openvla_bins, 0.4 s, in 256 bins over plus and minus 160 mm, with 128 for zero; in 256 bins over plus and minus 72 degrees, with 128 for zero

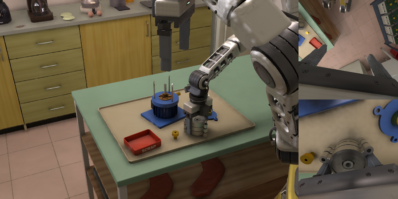R 189 110 1397, 3 87 49, 80 -31 51, 70. L 55 -95 732, 3 87 49, -37 46 -81, 110. Base. Camera 804, -3 -87 -49

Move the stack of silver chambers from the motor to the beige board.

128 128 128 128 128 128 195 128 128 128 128 128 128 255 128 128 128
